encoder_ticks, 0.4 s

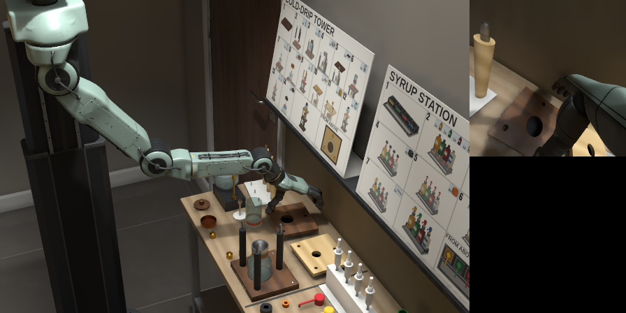R joints -82 32 54 2 -49 -4, 157 704 76, 0 1 -100, 10 100 1, 115, tips 19 -31 137, 27 143 137, 5 144 138, -16 144 133. Torso joints 757. Base. Camera 1899 -165 1520, -79 30 -54, 36 93 -1
1119,2412,2661,2076,1495,2004,115,19,-31,137,27,143,137,5,144,138,-16,144,133,757,0,0,2048

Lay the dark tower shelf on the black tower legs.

1116,2440,2536,2077,1591,2003,115,20,-32,136,27,144,137,5,144,138,-16,144,133,757,0,0,2048
